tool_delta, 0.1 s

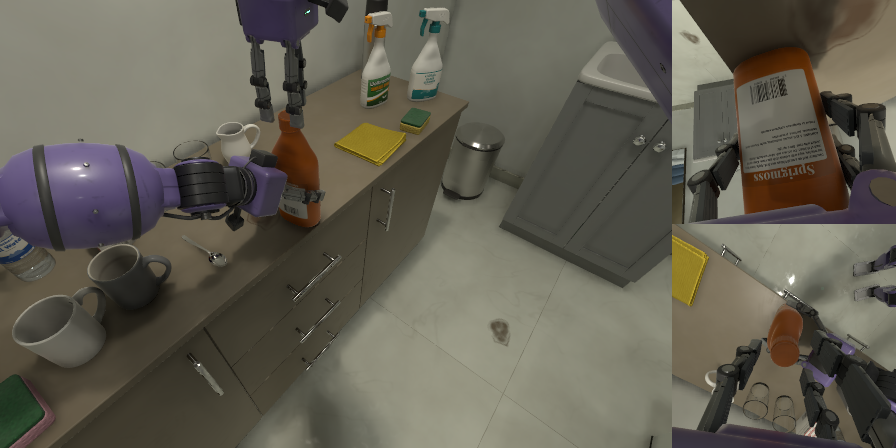R -76 266 523, 0 100 0, -34 0 -94, 58. L -78 449 526, 47 56 68, -82 -1 58, 94. Camera 1318, 0 73 68, 100 0 0

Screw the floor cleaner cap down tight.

R520521470 L500500499500500500534
